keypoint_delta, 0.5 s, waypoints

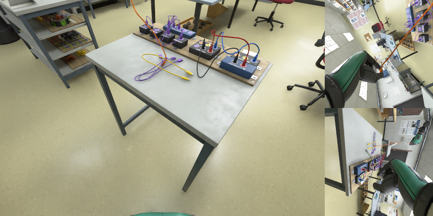R 419 178 356, 14 64 76, -98 1 18, 13, tips 15 27 124, 15 67 125, 6 43 74, -10 40 66, -21 39 59. L -180 -24 653, -40 26 88, -91 -1 -41, 0, tips 14 -36 124, 16 -58 127, 6 -45 64, -10 -43 57, -22 -42 51. Base. Head 0 40. Camera 401, 0 77 64, 100 0 0

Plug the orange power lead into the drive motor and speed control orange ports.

R500500500505500499496500501t500499500i500500500m500500499r500500499l500500500 L447520518489507492480507490t502489496i502511497m500500500r500500500l500500500 B500500500 E501500
